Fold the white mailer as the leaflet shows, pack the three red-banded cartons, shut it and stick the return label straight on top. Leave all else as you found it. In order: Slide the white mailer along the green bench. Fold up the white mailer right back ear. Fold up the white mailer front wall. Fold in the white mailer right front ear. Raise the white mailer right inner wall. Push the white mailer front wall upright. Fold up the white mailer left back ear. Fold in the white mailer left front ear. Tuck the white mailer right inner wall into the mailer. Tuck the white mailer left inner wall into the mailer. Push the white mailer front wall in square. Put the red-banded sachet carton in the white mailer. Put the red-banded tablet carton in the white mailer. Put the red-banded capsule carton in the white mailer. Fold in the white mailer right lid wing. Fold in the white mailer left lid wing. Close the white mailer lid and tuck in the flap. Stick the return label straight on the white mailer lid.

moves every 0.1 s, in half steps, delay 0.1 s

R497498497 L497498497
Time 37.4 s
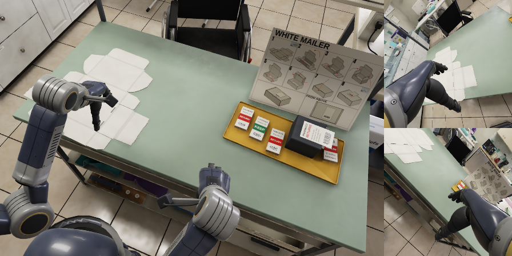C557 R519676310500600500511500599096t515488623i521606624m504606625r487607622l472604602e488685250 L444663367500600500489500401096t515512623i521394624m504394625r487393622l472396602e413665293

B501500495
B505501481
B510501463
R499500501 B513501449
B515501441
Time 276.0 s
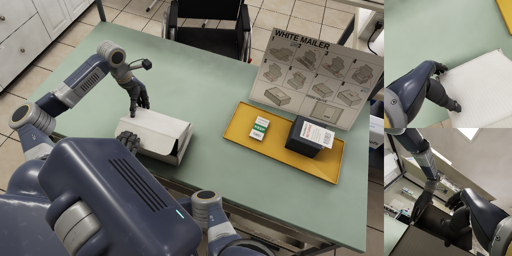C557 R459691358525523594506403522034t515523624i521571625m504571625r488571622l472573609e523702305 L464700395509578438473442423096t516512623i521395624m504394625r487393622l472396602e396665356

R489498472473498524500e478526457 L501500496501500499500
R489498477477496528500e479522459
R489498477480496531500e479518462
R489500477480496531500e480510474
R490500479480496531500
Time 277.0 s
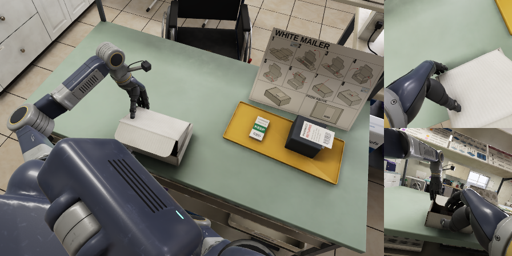C557 R451693345492568573545438564033t515523624i521571625m504571625r488571622l472573609e514710291 L464700395509579439473443423096t515512623i521395624m504394625r487393622l472396602e396665355

R504512501469488517500
R507514507469486514500
R510514510469484511500
R511516509469484511500
R510516510470486510500 Lt499497501
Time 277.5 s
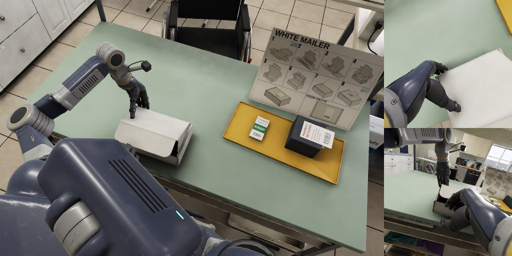C557 R452698346473584547543467584033t515523624i521571625m504571625r488571622l472573609e517711289 L464700395509579439473443422096t515512623i521395624m504394625r487393622l472396602e395665355

R506510506483490506500 Lt499496501
R503500500494496503500
hold
Rm500502501
R501500499 Lt500497500
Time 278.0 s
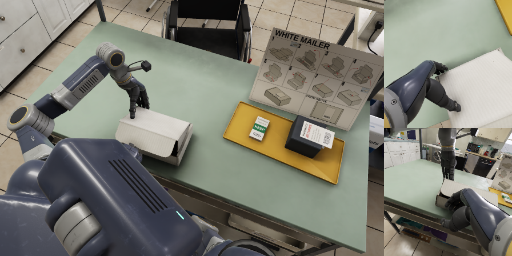C557 R452700346465588533538481591033t515523624i521571625m504570625r488571622l472573609e518711290 L464700395509579439473443423096t515511623i521395624m504394625r487393622l472396602e395665355

Rm500502500
hold
Rm501502500 Lt499497501
Rm501503501 L501500499t499497501
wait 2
Rm500503500 Lt499497500
hold
Rm499502500
Lt499497501
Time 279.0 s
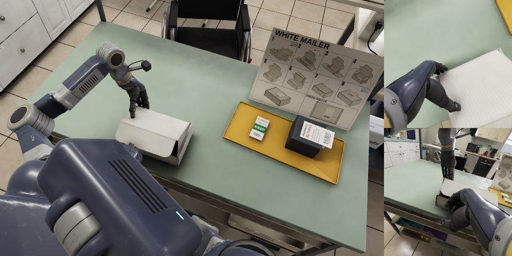C557 R452700346465588533538481591034t515523624i521571625m504571625r488571622l472573609e518711289 L464700395509579439473443423096t516510623i521395624m504394625r487393622l472396602e396665355

hold
hold
hold
hold
Lt498498500
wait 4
Lt498497501
hold
Rm500502501
Lt498498500
R504500504
R510502518501500499500
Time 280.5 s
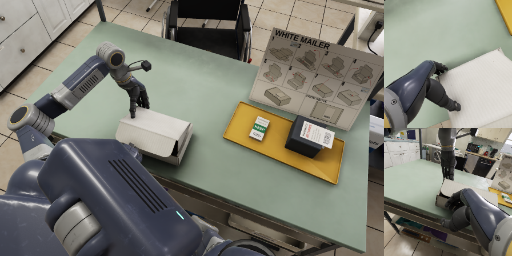C557 R453700347465588533538481591034t515523624i521571625m504571626r488571622l472573609e518711289 L464700395509579439473443423096t515510623i521395624m504394625r487393622l472396602e396665356

R517504531504500499500
R520504534504498499500
R518504533506500497500 Lt499498501
R515504533511504497500
R513502533518506496500m500503500 Lm501500500
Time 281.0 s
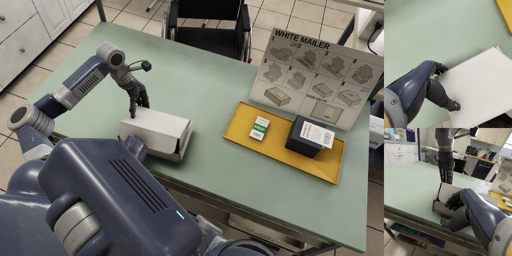C557 R456701355467587537538477590033t515523624i521571625m504570626r488571622l472573609e521712290 L464700395509579439473443422096t515508623i521395624m504393625r487393622l472396602e396665355

R511502531520510494500 Lt499500500
R510502527518510496500m501505500
R504502516511504497500m500507501
Lm500502500
Rm500508502
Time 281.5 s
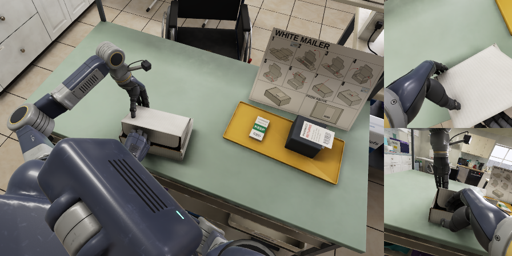C557 R458702362473582550542463583032t515523624i521571625m504568624r488571622l472573609e523713289 L464700395510579439473443422096t516508624i521394624m504392625r487393622l472396602e396665355

Rm500509502
Lm500502501r501501500
Rm500509502 Lm500503501
hold
R503496500m500509502 Lr500501500
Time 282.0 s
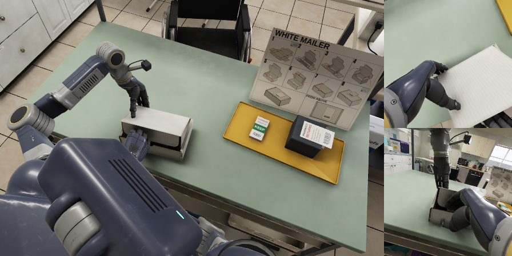C557 R458702362473582550542463583033t515523624i521571625m504570625r488571622l472573609e523713288 L464700396510579439473443422096t516508624i521394624m504393625r488393621l472396602e396665356

hold
hold
Lm501503501
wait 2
Lm501504500
Lt497499499
Rm500507501
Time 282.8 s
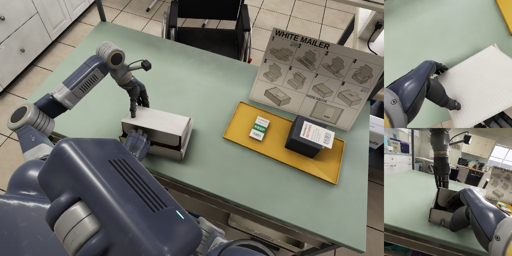C557 R458702362473582550542463583034t515523624i521571625m504572626r488571622l472573609e523713288 L464700396510579439473443422096t516509624i521394624m504393625r488393621l472396602e396665356

Lt497499500
Rm500506501
Lm500504501r499500500
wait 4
Rm500505500
hold
Lt497499500r501500500
hold
hold
R501502499514502497500 L497504489513502499500
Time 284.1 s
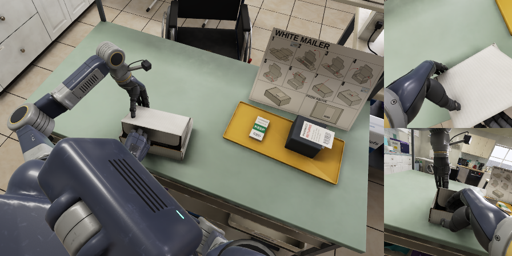C557 R458702362473582550542463583034t515523624i521571625m504571625r488571622l472573609e523713288 L464700396510579439473443422096t516509623i521394624m504394625r488393621l472396602e396665356

R500506494527502493500 L497508483524504496500
R499506484531500492500m500506502 L497510480530504493500e463524463
R496502479530498493500 L496510482528504492500t496499500e463524460
R497500486518500496500 L497508486520504494500
hold
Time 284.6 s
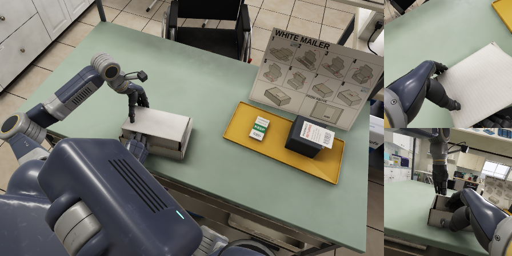C557 R458703360477571566540445573035t515523624i521571625m504573626r488571622l472573609e526716282 L464702394512588455469460414096t516509623i521394624m504394625r488393621l472396602e389669349

Rm500502500
R501500499m500501500 Lm501502501
hold
Rm500501500
Rm500500501 Lm500501500
Rm500499500 Lt498499500
hold
Lm500501500
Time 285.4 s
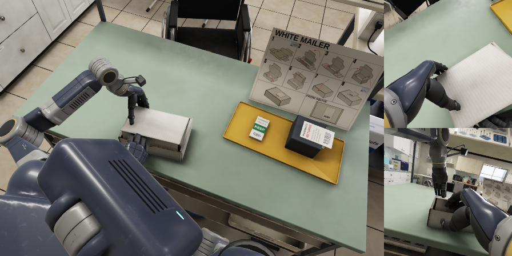C557 R458703360478570568540442571034t515523624i521571625m504572626r488571622l472573609e526716282 L464703393512590458468463413096t515509623i521394624m504395626r488393621l472396602e388670348

Rm500499500
Lm500500499
hold
Rm500499499
Lm500500501
hold
Lt499499499
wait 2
Lt497498501
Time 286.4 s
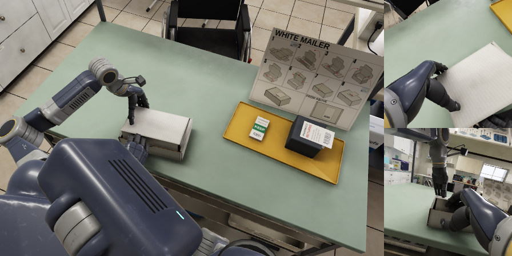C557 R458703360478570568540443571033t515523624i521571625m504571625r488571622l472573609e526716282 L463703393512590458468463413096t515509622i521394624m504394626r488393621l472396602e388670348

Lt497497501m500500499
Lt498497501
hold
hold
Lm500500501
hold
hold
Lt499498500
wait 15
Lt500498501
hold
Lt500498500
R500494492
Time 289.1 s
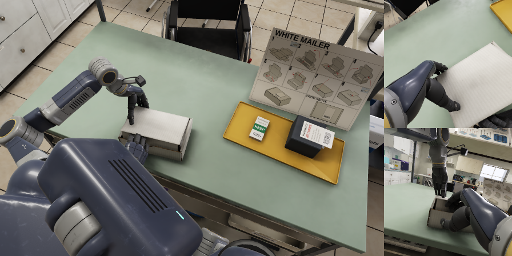C557 R458703360478570568540443571033t515523624i521571625m504571625r488571622l472573609e526716282 L463703393512590458468463413096t515509623i521394624m504393626r488393621l472396602e388670347

R499484476
R509470463 L500500497503494500500
R537448461 L496504499510482499500
R564438465499496499500 L494506497518478496500
R581446473497492494500 L496508493523486494500
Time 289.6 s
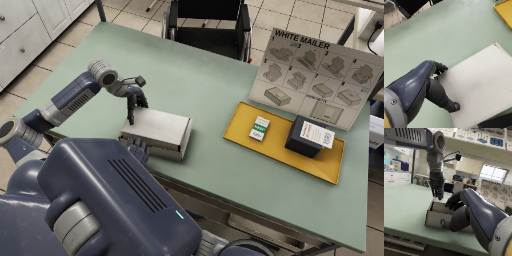C557 R461696354478570568540443572033t515523624i521571625m504571625r488571622l472573609e527717280 L463703393515591461474466410096t514508622i521394624m504394626r488393621l472396602e387671346

R589462482493486490500 L499510490524496496500
R596478489489480486500 L501508490524500496500t501499501
R603486493487478484500 L501508490521500496500e482522465
R605488495487476484500 L500510492521500496500
R602488495489476483500 L499508493518500496500t502499500
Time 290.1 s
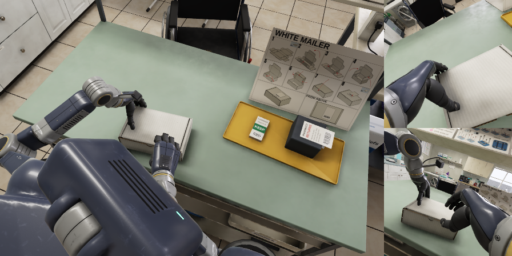C557 R486687349476577558523446581033t515523624i521571625m504571625r488571622l472573609e536720265 L462706393521596482478487403096t514508623i521394624m504394626r488393621l472396602e382678337

R600490493489476483500 L500504494511500497500
R600490493487474484500
R600490496486474483500
R599490495487474482500
R598490493487474484500e555482564
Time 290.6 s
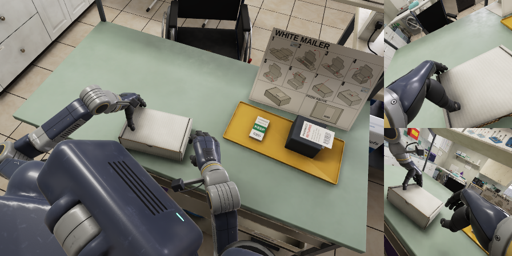C557 R514685348476587543495454589033t515523624i521571625m504571625r488571622l472573609e539720266 L462706393522597490478495403096t516508623i521394624m504394626r488393621l472396602e381680333

R599488492487474484500
R600488493486474483500
R599490495486474483500
R599488495487474484500e582458534
R599488495487474484500e598452510
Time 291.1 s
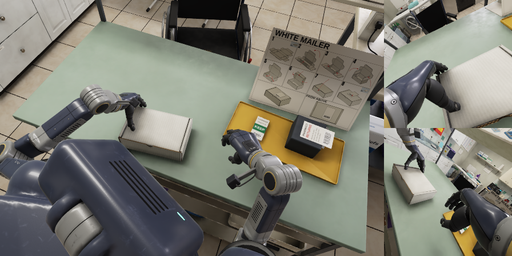C557 R542683346483595527466468589033t515523624i521571625m504571625r488571622l472573609e555713282 L462706393522597490478495403096t515509622i521394624m504394626r488393621l472396602e381680333

R600490493486476483500e603446493
R583492493489480486500e588452486
R544496496e545474489
R510498499499498499500
hold
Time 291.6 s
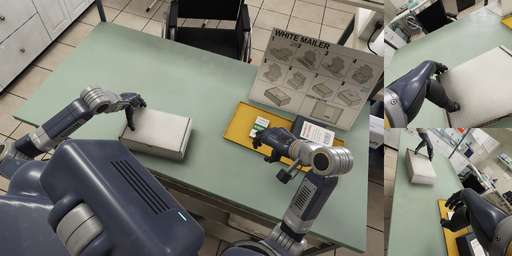C557 R565681345490598515447482583033t515523624i521571625m504571625r488571622l472573609e578701282 L462706393522597490478495403096t515508622i521394624m504394626r488393621l472396602e381680333

Lt502499501
hold
hold
R500502500
R499502501
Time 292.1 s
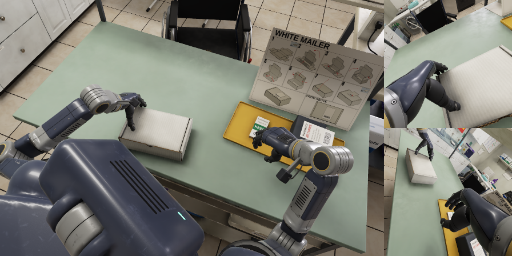C557 R565681345490598515447482583033t515523624i521571625m504571625r488571622l472573609e578701282 L462706393522597490478495403096t515508623i521394624m504394626r488393621l472396602e381680333

hold
hold
Lt502499500
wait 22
Lt503499501
hold
hold
hold
Lt502499500
